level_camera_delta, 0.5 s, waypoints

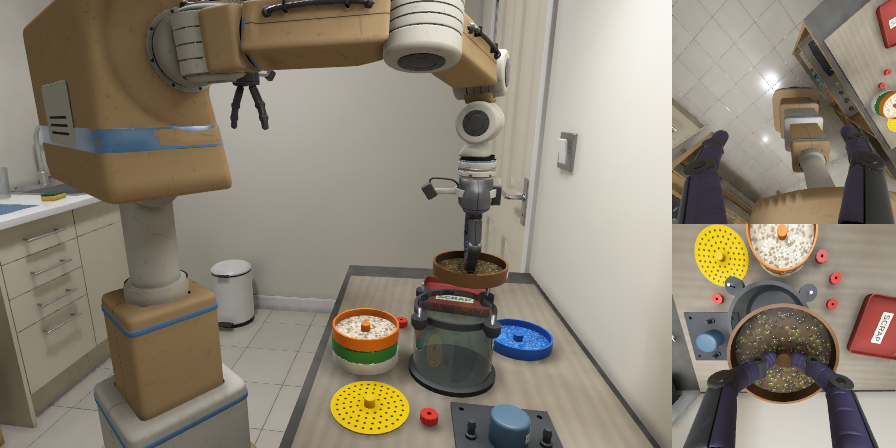R 229 252 689, 0 100 1, 21 -1 98, 12, tips 0 -16 145, 0 14 146. L -229 23 1129, 0 100 0, 69 0 -72, 126, tips 0 75 146, 0 -74 147. Base. Camera 467, 0 25 97, 100 2 0

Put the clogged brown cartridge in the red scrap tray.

R501500502500500500488t500510496i500485494 L501501503500500500500 B529500631
